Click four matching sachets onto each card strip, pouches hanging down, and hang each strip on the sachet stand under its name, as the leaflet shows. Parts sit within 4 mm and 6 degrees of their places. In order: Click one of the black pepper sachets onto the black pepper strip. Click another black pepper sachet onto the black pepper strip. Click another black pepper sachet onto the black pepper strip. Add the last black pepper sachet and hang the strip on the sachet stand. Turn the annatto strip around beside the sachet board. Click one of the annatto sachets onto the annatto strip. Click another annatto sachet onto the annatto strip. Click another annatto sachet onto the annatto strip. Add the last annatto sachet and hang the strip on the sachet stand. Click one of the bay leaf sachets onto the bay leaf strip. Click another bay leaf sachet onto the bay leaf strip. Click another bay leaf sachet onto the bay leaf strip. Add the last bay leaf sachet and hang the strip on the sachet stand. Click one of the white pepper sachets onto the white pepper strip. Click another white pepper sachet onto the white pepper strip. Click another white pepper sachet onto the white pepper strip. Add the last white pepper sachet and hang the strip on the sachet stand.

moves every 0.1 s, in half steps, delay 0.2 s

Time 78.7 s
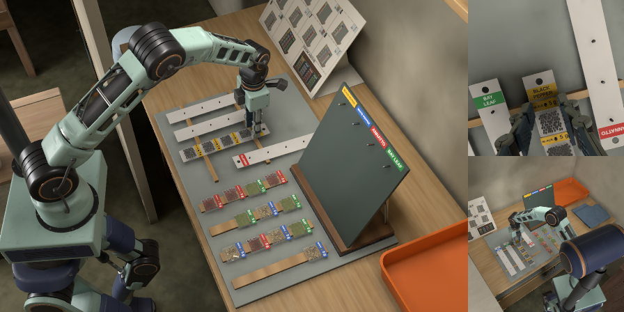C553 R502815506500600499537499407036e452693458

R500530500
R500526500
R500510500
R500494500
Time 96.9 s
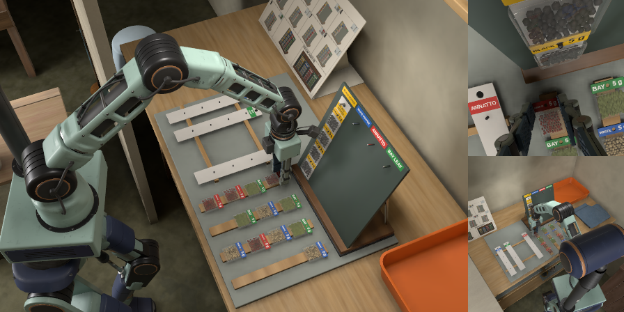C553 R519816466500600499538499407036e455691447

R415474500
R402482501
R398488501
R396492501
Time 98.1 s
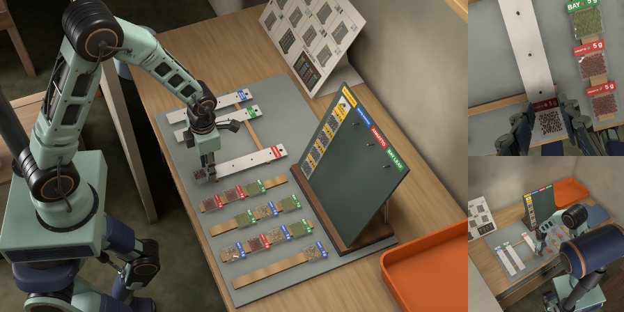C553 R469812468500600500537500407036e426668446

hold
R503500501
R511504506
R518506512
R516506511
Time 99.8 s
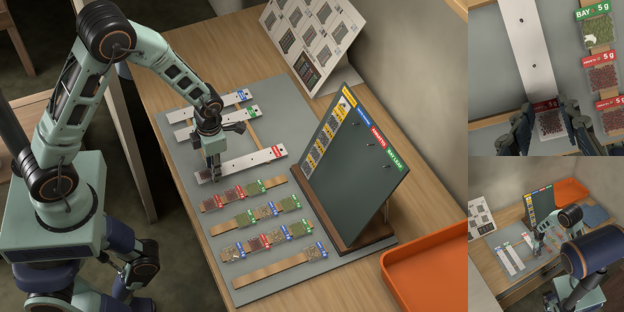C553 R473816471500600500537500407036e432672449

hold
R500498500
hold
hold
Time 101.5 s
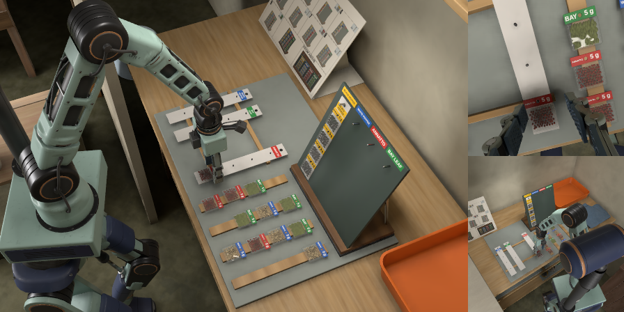C553 R473810466500600500537500407057e428668444

R509510440
R506516463
R502512484
R500504496
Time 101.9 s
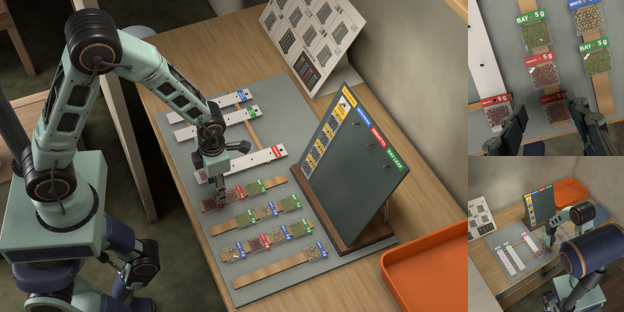C553 R475810449500600501537501407057e429667436

hold
R501500502
R501502502
R500512500
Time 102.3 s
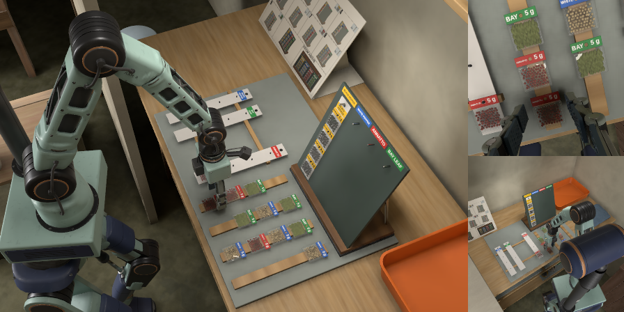C553 R475811447500600500537500407057e430667435

R500524500500498500500
R500526500
R500520500
R500510500
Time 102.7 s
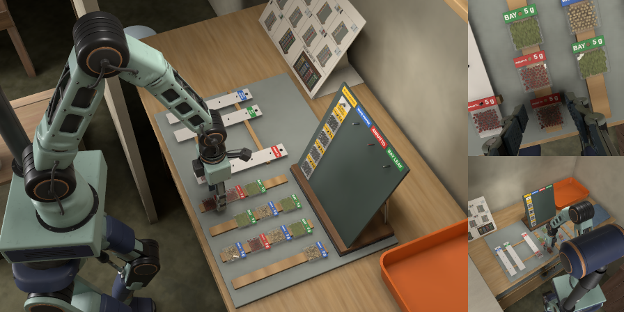C553 R476814447500600500537500407057e432669436

R501504502
hold
R500500500500500500474
hold
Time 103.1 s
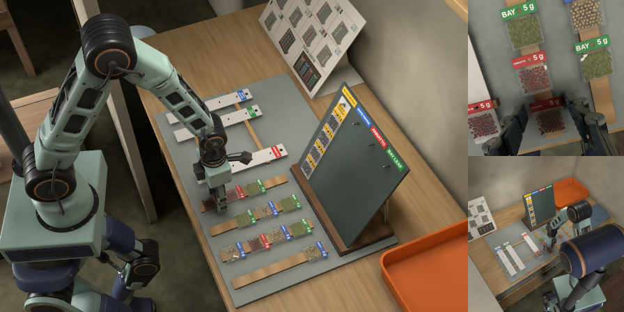C553 R476817447500600500538500407057e435670437

hold
hold
hold
hold
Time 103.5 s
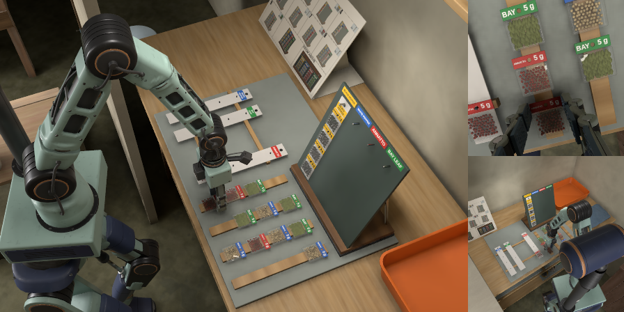C553 R476817447500600500538500407045e435670437

hold
hold
R500490504
R501472513
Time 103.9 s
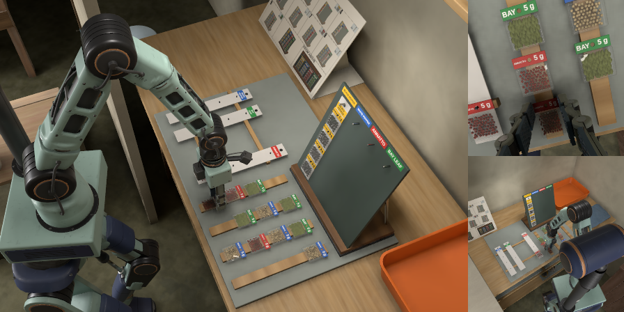C553 R476817447500600500538500407036e435670437

R505462537
R510466568
R515478590500502500500
R519490599
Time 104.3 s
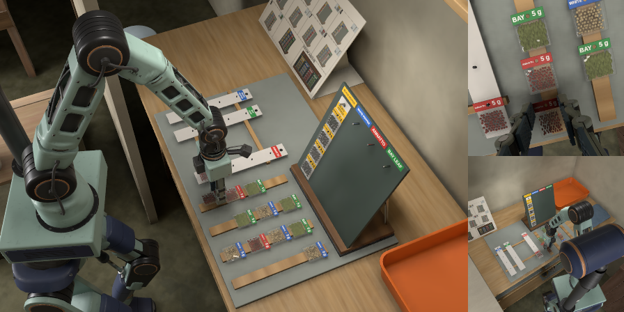C553 R476812451500600500538500407036e431668437

R517504584
R517518556
R515518530
hold
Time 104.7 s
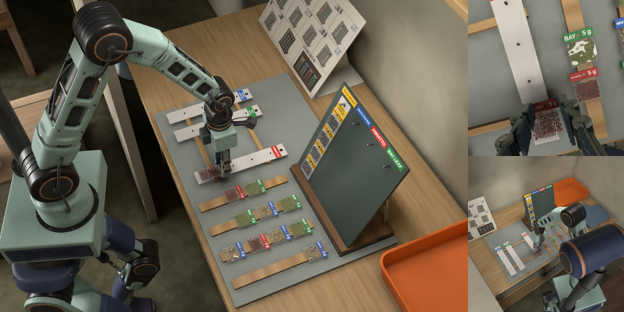C553 R480809469500600499537499407036e431671446

hold
R499500498
hold
hold
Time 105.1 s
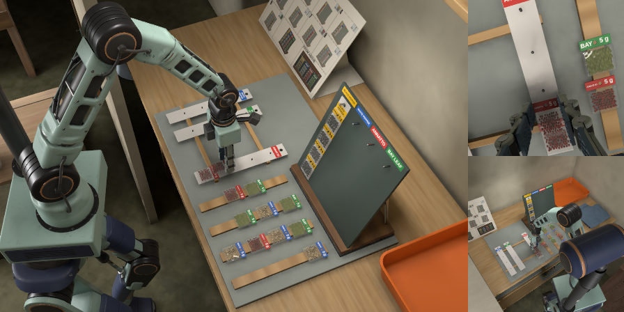C553 R482812474500600500537500407036e434673449

R511504504500502500500
R521506508
R521508508
R513508505
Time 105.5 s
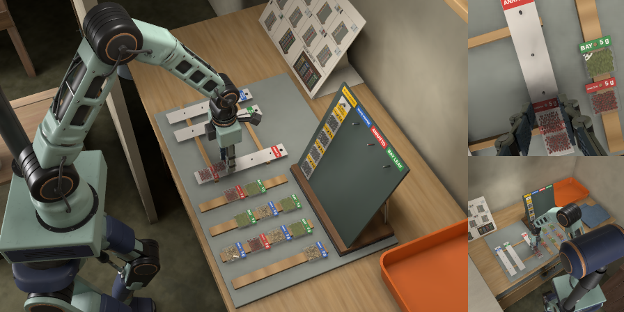C553 R484812475500600500536500407036e434673449

R508508503
R505512502
R504514500
R502518499
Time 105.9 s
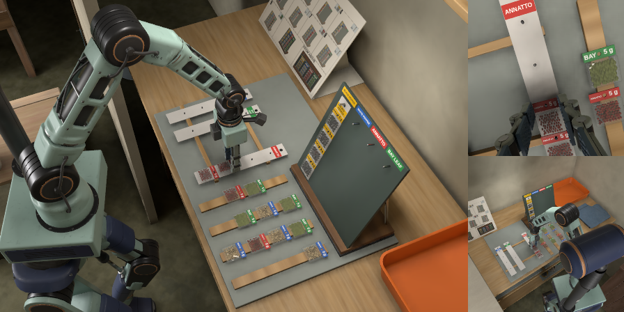C553 R486814476500600500536500407036e437676450

R500522500
R500530500
R500530500
R500526500
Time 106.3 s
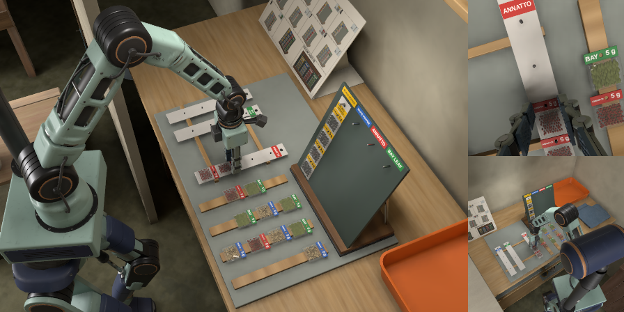C553 R487815476500600500536500407036e438677451

R500508500
R500492500
R500488500
hold
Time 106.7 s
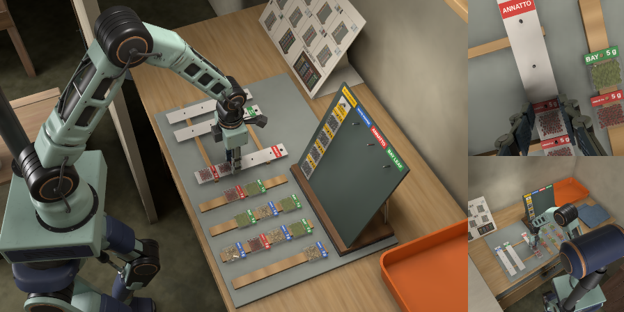C553 R487816476500600500536500407036e438677451

hold
hold
R500504500
R500506500500500500521
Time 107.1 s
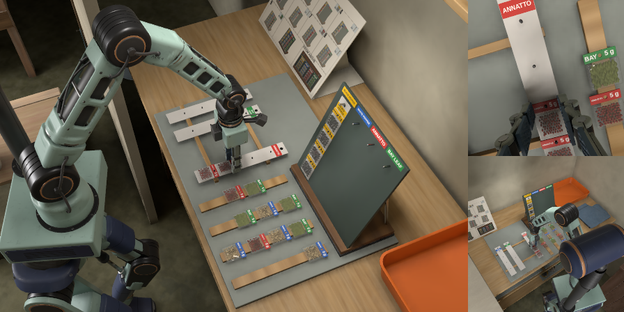C553 R487814476500600500536500407036e437676450

R500504500
hold
hold
R501498497
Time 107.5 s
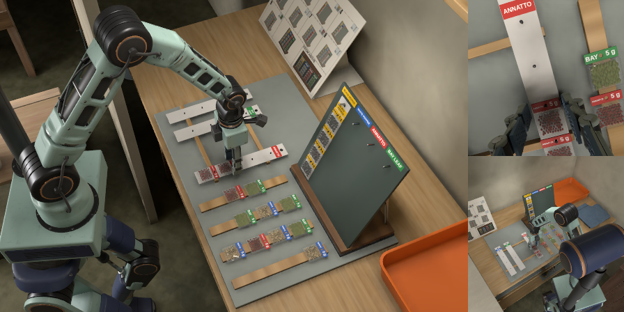C553 R487815476500600500536500407053e438677451

R504482485
R506464465
R512468432
R518484405500498500500
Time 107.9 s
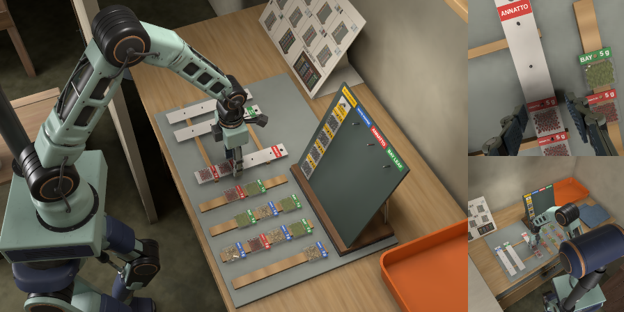C553 R487812474501600500536500407057e437676450

R518504416
R511516445
R504516474498500501500
hold
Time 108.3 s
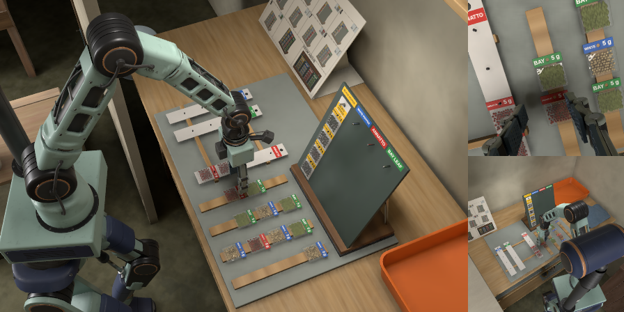C553 R490810457500600501537501407057e436672440

hold
hold
R502512499
R502524499500498500500
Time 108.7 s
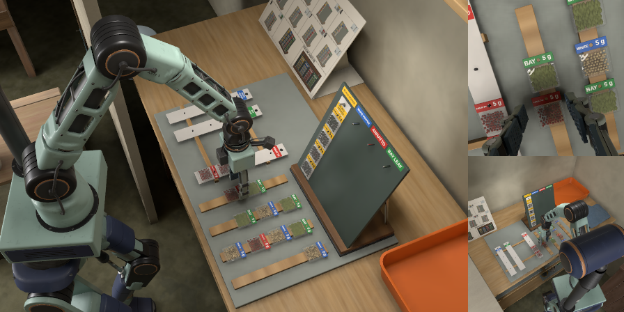C553 R490812455500600500537500407057e438673439

R500526500
R500518500
R498510501
hold
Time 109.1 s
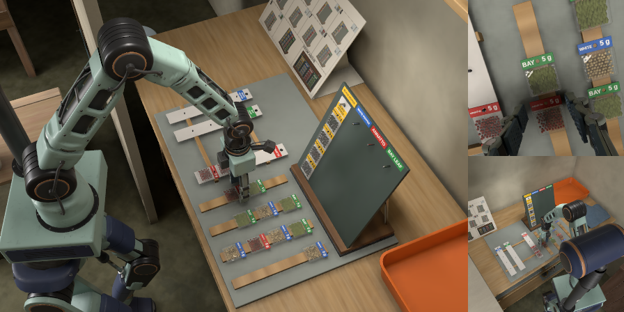C553 R491816454500600500538500407057e441675440

R500502500
R500502500500500500474
hold
hold
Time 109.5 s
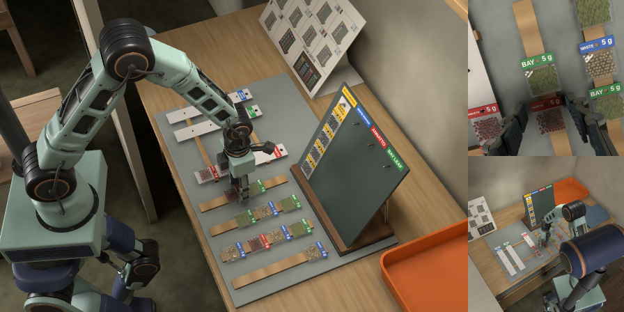C553 R490817454500600500538500407057e441676440

hold
hold
hold
R501496502
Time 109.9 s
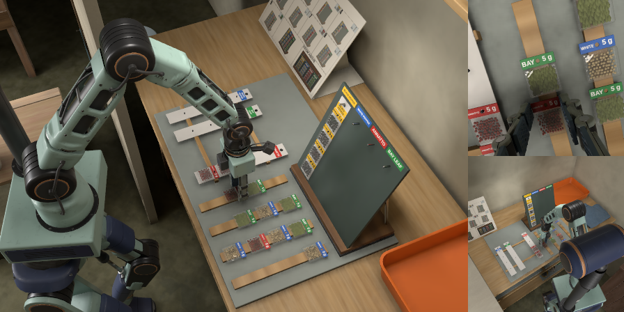C553 R490817455500600500538500407039e441676440

R501482506
R502466519
R505462548
R509470577500502500500
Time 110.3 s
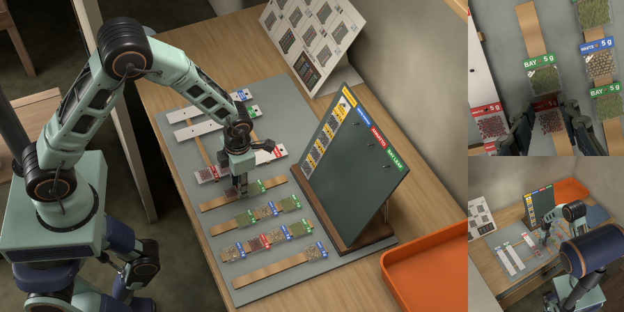C553 R490814456500600500538500407036e440675440

R513486590
R515498590
R515510565e509522540
R515518539
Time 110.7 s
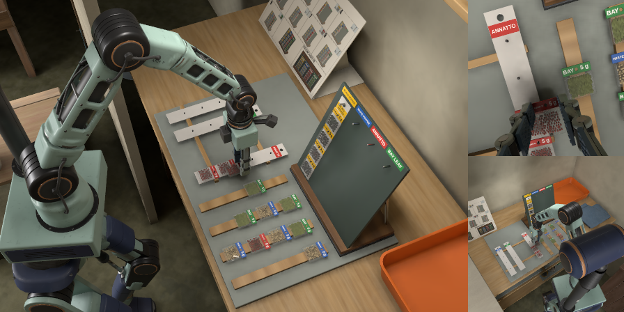C553 R493809472500600499537499407036e438675446

R510514518
hold
hold
hold
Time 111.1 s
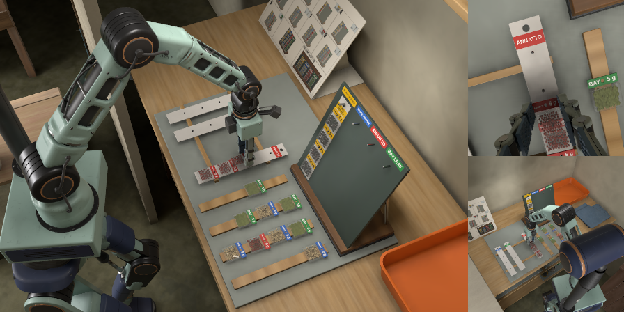C553 R496812480500600500537500407036e440679453

R512504503500502500500
R521506508498504501500
R518508507
R512506503
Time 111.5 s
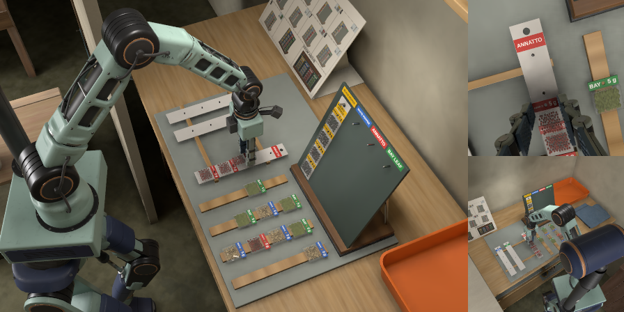C553 R497812480500600500536500407036e441680453

R507508501
R507510501
R503514501
R500516500
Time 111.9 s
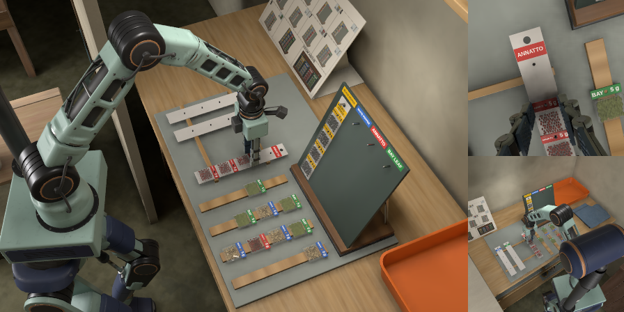C553 R500814481500600499535499406036e443683454

R500526500
R500526500
R500528500
R500524500
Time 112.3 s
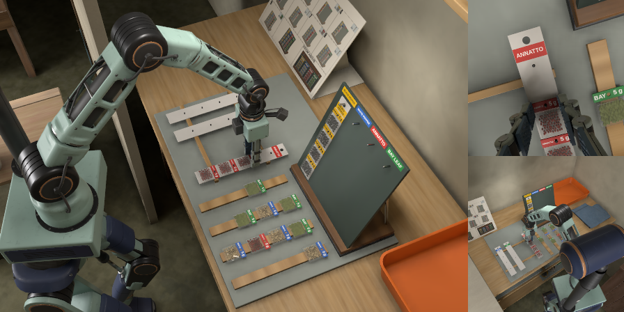C553 R500816481500600499535499406036e445684455

R500508500
R500492500
R500488500
hold
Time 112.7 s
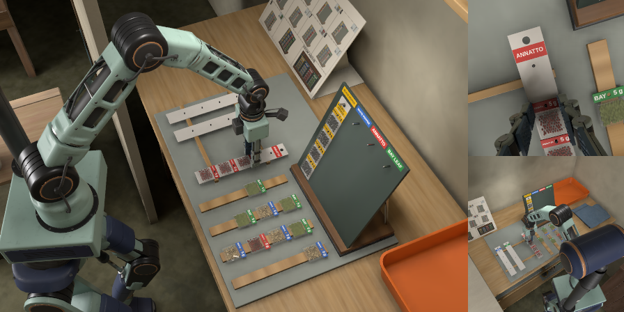C553 R500816481500600499535499406036e445684455

hold
hold
R481502491
R463504485
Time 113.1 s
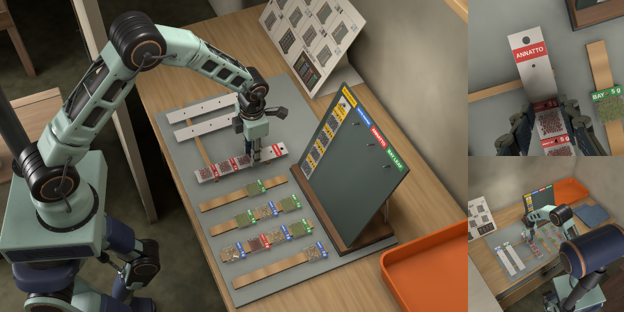C553 R500814481500600499535499406036e444683454

R472502490
R492502497501500502521
R502502499499500503500
hold
